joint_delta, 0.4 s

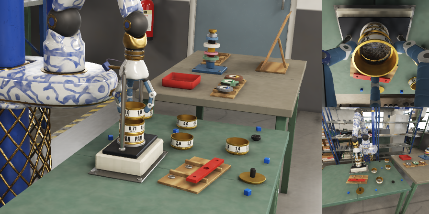R joints 22 21 -2 132 1 27 -86, 363 -139 927, -1 0 -100, 50 87 0, 72, tips 0 -44 146, 37 22 147, -40 22 146. Torso joints 590. Base. Camera 903 -1625 1384, -28 92 -28, 95 30 4

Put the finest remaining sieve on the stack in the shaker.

R504512501501501486497485t500514497i484490496m517489496 B500500500
